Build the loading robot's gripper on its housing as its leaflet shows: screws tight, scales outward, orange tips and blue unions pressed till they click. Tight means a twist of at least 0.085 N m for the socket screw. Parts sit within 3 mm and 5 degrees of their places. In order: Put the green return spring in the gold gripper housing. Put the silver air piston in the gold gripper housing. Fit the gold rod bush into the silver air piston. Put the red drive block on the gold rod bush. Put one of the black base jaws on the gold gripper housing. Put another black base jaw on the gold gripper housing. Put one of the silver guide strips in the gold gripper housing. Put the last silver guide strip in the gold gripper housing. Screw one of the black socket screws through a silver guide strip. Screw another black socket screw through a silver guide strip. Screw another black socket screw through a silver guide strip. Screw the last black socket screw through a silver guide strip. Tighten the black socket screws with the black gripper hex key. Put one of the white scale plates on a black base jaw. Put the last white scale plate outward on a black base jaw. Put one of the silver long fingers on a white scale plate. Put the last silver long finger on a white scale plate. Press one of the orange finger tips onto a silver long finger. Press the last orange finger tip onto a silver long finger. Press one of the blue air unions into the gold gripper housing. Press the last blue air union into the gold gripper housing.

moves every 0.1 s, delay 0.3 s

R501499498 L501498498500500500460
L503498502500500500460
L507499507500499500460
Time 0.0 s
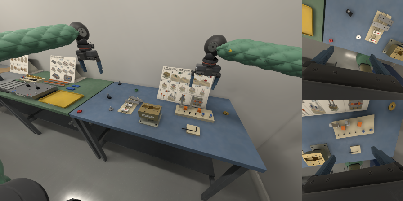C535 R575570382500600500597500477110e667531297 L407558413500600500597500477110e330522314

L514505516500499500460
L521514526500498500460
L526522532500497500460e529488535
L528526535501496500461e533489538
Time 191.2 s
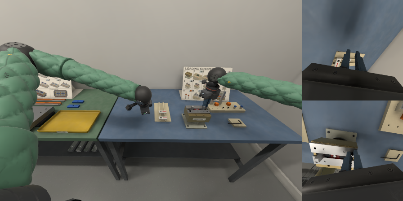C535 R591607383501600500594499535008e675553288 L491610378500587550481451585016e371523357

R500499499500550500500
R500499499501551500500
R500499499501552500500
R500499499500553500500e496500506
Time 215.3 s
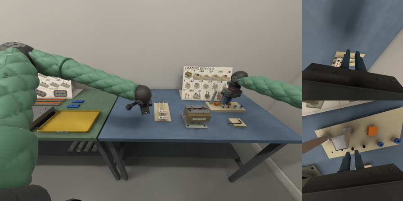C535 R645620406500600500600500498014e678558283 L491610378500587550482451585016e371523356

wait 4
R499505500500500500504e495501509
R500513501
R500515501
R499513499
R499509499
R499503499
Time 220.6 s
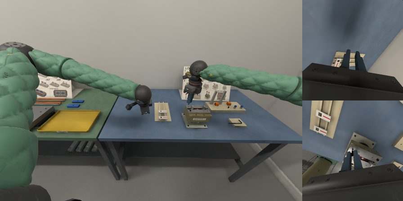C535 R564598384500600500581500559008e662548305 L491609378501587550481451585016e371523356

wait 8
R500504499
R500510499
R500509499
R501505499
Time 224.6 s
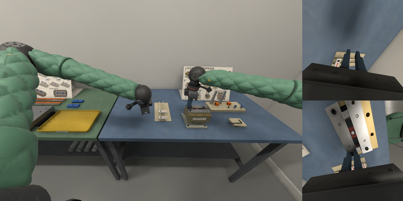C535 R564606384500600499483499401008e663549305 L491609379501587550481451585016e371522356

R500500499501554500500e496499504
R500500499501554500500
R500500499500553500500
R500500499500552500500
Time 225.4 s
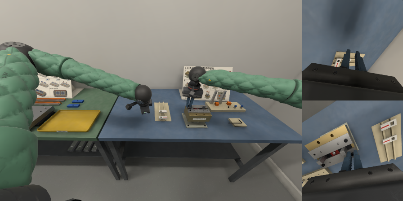C535 R564606384499600500405499531008e663548305 L491609379501587550481451585016e371522356

R500500499500553500500
R500500499501553500500e498501503
R500500499501553500500
R500500499500549500500e496499504
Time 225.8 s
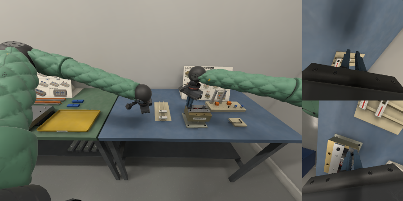C535 R564605384500600500457500590008e663547305 L491608379501587550481451585016e371522356

R500500499500530500500
hold
hold
hold
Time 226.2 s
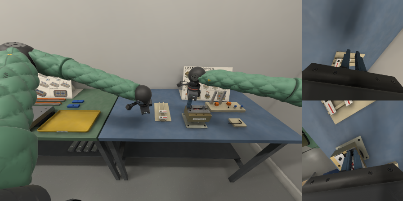C535 R564605384500600500530500595008e662546305 L491609379500587550481451585016e371522357

R500500499500500500510
R500500499500500500505
hold
hold
hold
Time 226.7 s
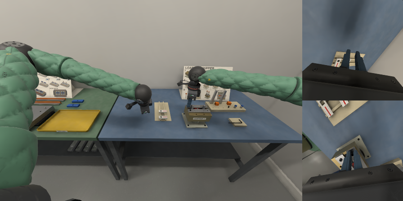C535 R564605384500600500533500594008e662545305 L491608379501587550481451585016e371522356

hold
R500498499500496500500
R500498499500477500500
R500498499500456500500
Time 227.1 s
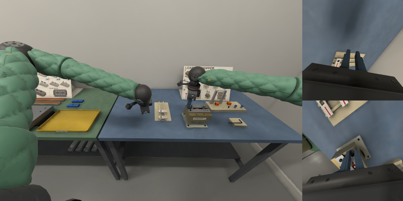C535 R564606384500600500533500594013e662545305 L491608378501587550481451585016e371522356

R500498499500447500500e497504504
R500497499500446500500
R500497499500445501500
R501498498500445501500e497505503
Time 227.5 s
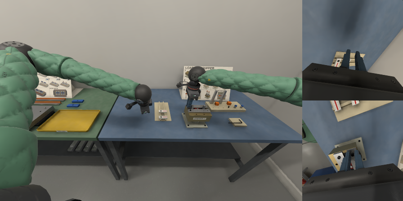C535 R564605384500600500509500600013e662546305 L491608378501587550481451585016e371522356

R501498499500446500500
R500498499500446500500
R500498499500446500500
R500499499500447500500e498503503
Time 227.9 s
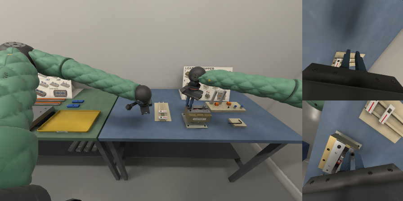C535 R564606384500600500433500574013e663548305 L491609378501587550481451585016e371523356

R500499499500445500500
R500499498500446500500
R500500498500445500500
R501498499500446500500e497502503
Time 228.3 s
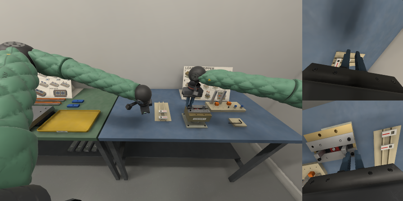C535 R564606384500600500400500490013e663549305 L491609378501587550481451585016e371522356

R500498499500446500500
R500498499500445500500
R500498499500445500500e497504504
R500499499499446500500
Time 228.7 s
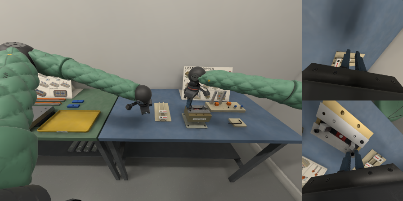C535 R564605384500600500440500420013e663549305 L491609378501587550481451585016e371522356

R500499499499447501500
R500500499500446501500e497505503
R501498499500446500500
R500498498500446500500
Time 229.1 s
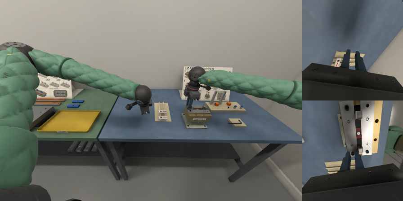C535 R564606384500600500519500402013e663550305 L491610378501587550481451585016e371523356

R500498499500447500500e498504503
R500499499500446500500
R500499499500445500500
R500500498500449500500e496503504
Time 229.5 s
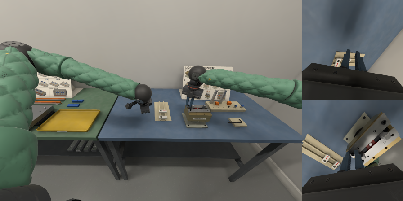C535 R564605384500600500586500448013e663550305 L491608378501587550481451585016e371522356

R500498499500470500500
R500498499500489500500
hold
hold
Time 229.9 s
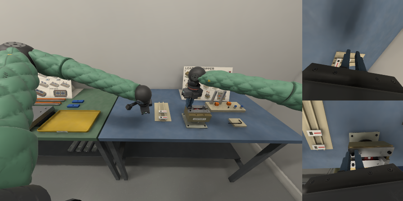C535 R564605384500600500597500526013e663551305 L491609378501587550481451585016e371522356

R501499499500501500487
hold
R500498499500500500500
hold
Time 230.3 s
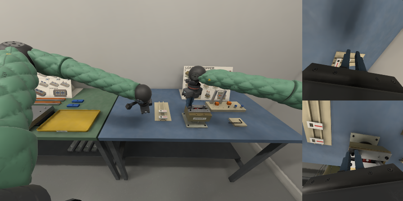C535 R564605384500600500594500535013e663550305 L491608378501587550481451585016e371522356

hold
hold
R500498499500504500500
R500498499500523500500
R500498499501543500500
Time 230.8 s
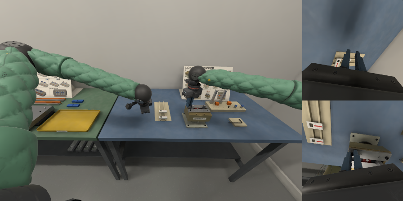C535 R564605384500600500594500535008e663550305 L491608378501587550481451585016e371522356

R500498499501552500500e497499503
R500498499500554500500
R500498499500554500500
R500498499500555500500
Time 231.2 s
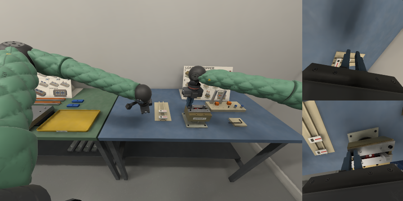C535 R564605384500600500600500491008e663550305 L491608378501587550481451585016e371522356

R500498499501555500500e496500504
R500498499501554500500
R500498499500554500500
R500498499500555500500e498500503
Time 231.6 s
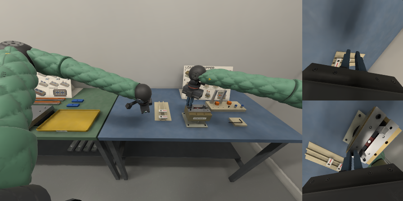C535 R564604384500600499568500427008e663549305 L491608378501587550481451585016e371522356

R500498499501554500500
R500498499501554500500
R500498499500554500500e497500503
R500498499500554500500
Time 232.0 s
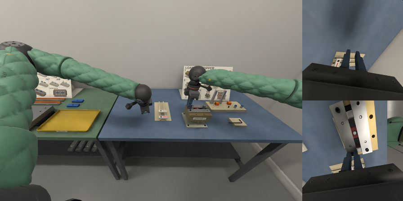C535 R564606384500600500481500402008e663550305 L491609378501587550481451585016e371523356

R500498499500554499500
R500498499500554499500
R500498500501554500500e496499504
R500498500501554500500
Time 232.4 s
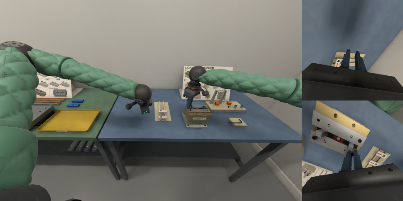C535 R564605384500600500415499447008e663548305 L491608378501587550481451585016e371522356

R500498500501555500500
R500498500501555499500e498500503
R500498499500553499500
R500498499500554500500e496498504
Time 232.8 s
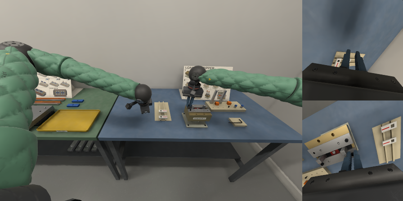C535 R564605384500600500404500528008e663547305 L491608378501587550481451585016e371522356

R500498499501554500500
R501498499501554500500
R501498499500554500500e496499504
R501498499500551500500
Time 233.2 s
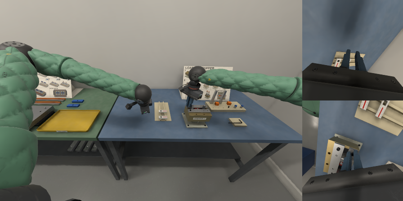C535 R564605384500600500455500589008e663545305 L491608378501587550481451585016e371522356

R500498499500530500500
R501498499500510500500
hold
hold
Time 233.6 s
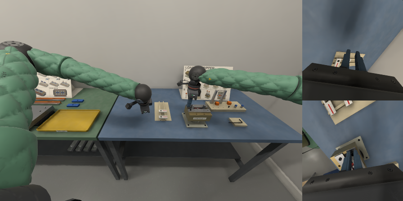C535 R564605384500600500530500596008e663544305 L491608378501587550481451585016e371522356

R501498499500499499510
R501498499500499499505
R501498499500500500500
hold
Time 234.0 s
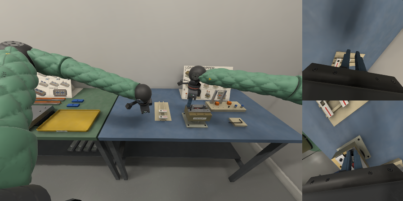C535 R564605384500600500533500594008e663544305 L491608378501587550481451585016e371522356

R500499499500496500500
R499499499500477500500
R499499499500456500500e497504504
R500499498500447500500
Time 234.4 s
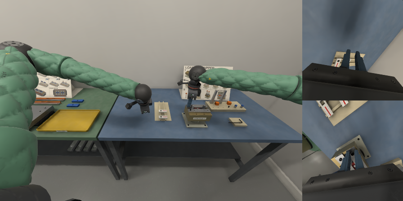C535 R564605384500600500533500594013e662544305 L491608378501587550481451585016e371522356

R500498498500446500500
R500499499500447500500e497505504
R500499499500447500500
R500499499500446500500
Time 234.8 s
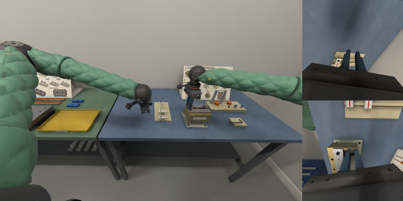C535 R564605384500600500478500597013e662545305 L491608378501587550481451585016e371522356

R501499499500446500500
R501498499500446501500e497503503
R500498499500446501500
R500498499500446500500
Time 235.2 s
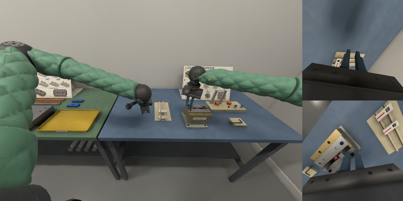C535 R564605384500600500413500550013e662546305 L491608378501587550481451585016e371522356

R500499498500445500500
R500499498500446500500e497505504
R500499499500445500500
R500498499500446500500
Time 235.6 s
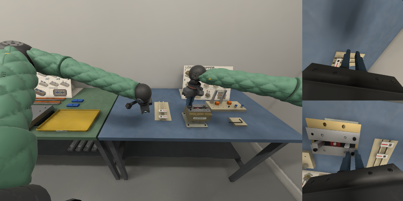C535 R564604384500600500405500469013e663547305 L491607378501587550481451585016e371521356

R501499499500446500500e496504504
R500498499500445500500
R500498499500445500500
R500498499500447500500e498503503
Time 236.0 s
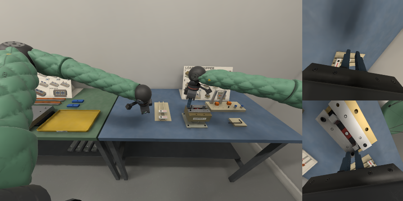C535 R564605384500600500467500406013e663549305 L491608378501587550481451585016e371522356

R500499499499446500500
R500499499499445500500
R500500499500445500500e499505502
R501499499500447500500
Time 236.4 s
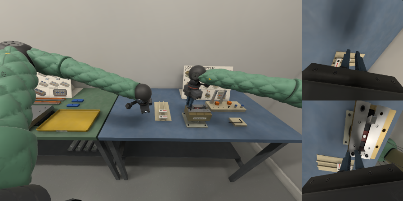C535 R564605384500600500548500412013e663549305 L491608378501587550481451585016e371522356

R500498498500446500500
R500499498500446500500
R500498499500450500500e496503504
R500498499499469500500
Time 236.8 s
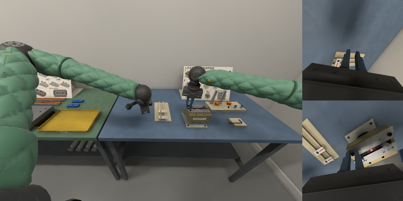C535 R564605384500600500597500477013e663550305 L491609378501587550481451585016e371522356

R500498499500490500500
hold
hold
R501499499500501500487
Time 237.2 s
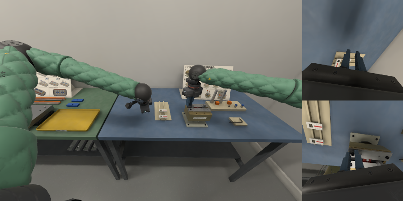C535 R564603384500600500594500535013e663549305 L491607378501587550481451585016e371521356

hold
hold
hold
hold
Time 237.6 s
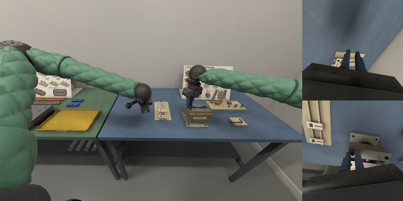C535 R564604384500600500594500535013e663549305 L491607378501587550481451585016e371521356

hold
R500499499500504500500
R500499499500523500500
R500499499500543500500
R500499499500552500500e499500502
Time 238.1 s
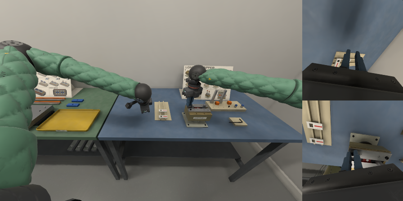C535 R564604384500600500594500535008e663549305 L491607378501587550481451585016e371521356

R500499499500553500500
R500499499501554500500
R500499499501554500500e498501502
R500499499500553500500
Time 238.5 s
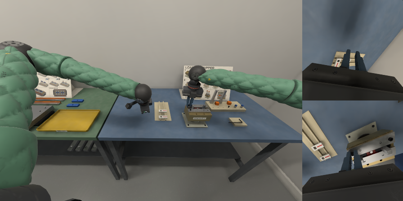C535 R564605384500600500595500470008e663550305 L491608378501587550481451585016e371522356

R500499499500554500500
R500499499501554500500e497499503
R500499499501554500500
R500499499500554500500
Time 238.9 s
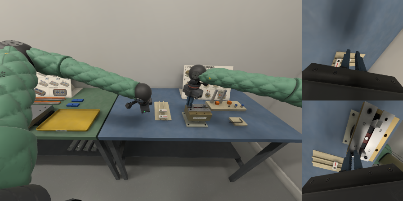C535 R564603384500600499543499410008e663548305 L491607378501587550481451585016e371521356

R500499499500554500500
R500499499501555500500e496499504
R500499499501554500500
R500499499500555500500
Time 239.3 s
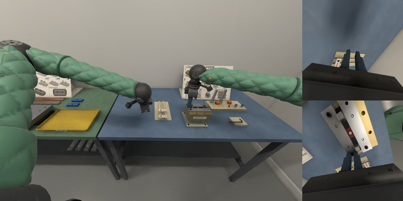C535 R564603384500600499462499408008e663547305 L491606379501587550481451585016e371521356

R500499499500553500500e496498504
R500499499501553499500
R500499499501554499500
R500499499500554500500
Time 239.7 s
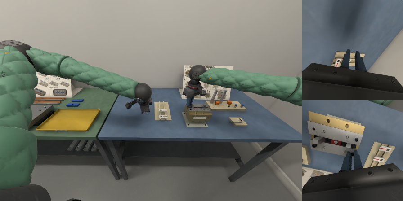C535 R564604384499600499406499466008e663546305 L491607378501587550481451585016e371521356

R500499499500555500500
R500499499500555500500e496498504
R500499499501555500500
R500499499501555500500
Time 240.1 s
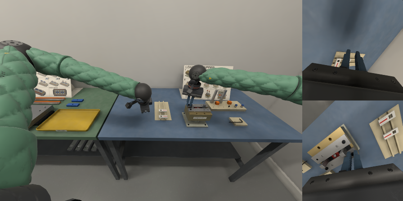C535 R564604384500600500411500546008e663545305 L491607378501587550481451585016e371521356

R501499499500554500500
R501499499500554500500e496497504
R501499499500551500500
R500499499500531500500
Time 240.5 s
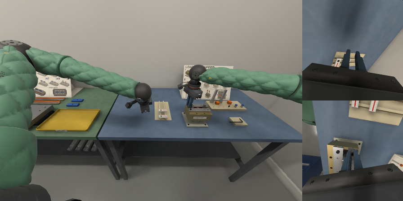C535 R564603384500600500475500597008e663543305 L491607378501587550481451585016e371521356

hold
R500499499500501500500
hold
R501499499500500500510
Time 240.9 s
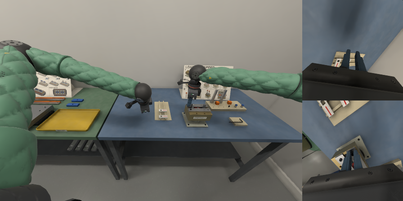C535 R564603384500600500533500594008e662541305 L491607378501587550481451585016e371521356

R501499499500500500505
hold
hold
R500498499500496500500
R500498499500477500500
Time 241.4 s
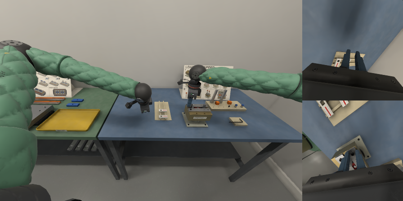C535 R564604384500600500533500594014e662541305 L491607378501587550481451585016e371521356

R500499498500457500500
R500499498500447500500e497505504
R500498499500445500500
R500498499500446500500
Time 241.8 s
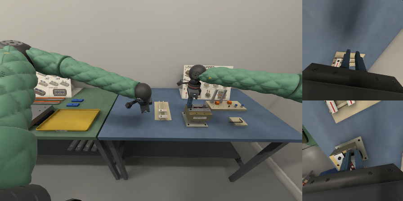C535 R564603384500600500519500598013e662542305 L491607378501587550481451585016e371521356

R500499499500447500500
R500498499500445500500e497505504
R500499499500446500500
R500499499500446501500
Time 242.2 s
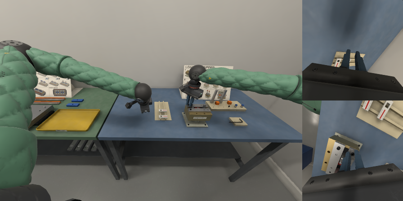C535 R564604384500600500441500581013e662544305 L491607378501587550481451585016e371521356

R500499498500445501500e499505502
R500498499500445500500
R500498499500446500500
R500499499500447500500
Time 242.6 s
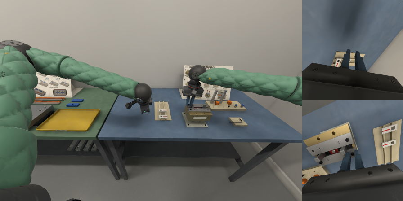C535 R564604384500600500400500500013e663546305 L491607378501587550481451585016e371521356

R501499499500446500500e499504502
R501499498500446500500
R500498499500446500500
R500499499500446500500
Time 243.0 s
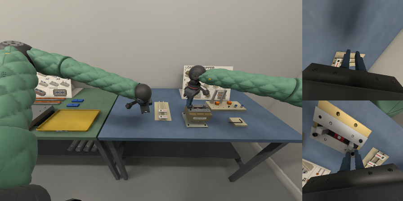C535 R564604384500600500432500426013e663547305 L491608378501587550481451585016e371522356

R500499499500446500500e496504504
R500499499500445500500
R500498499500445500500
R500497499499447500500e496503505
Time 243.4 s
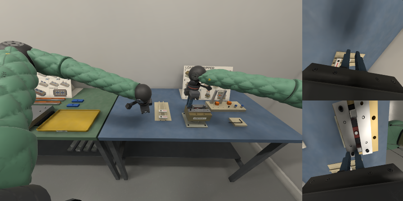C535 R564605384500600500508500400013e663549305 L491608378501587550481451585016e371522356

R500499498499446500500
R500499499500445500500
R501500499500445500500e499505502
R501498499500447500500
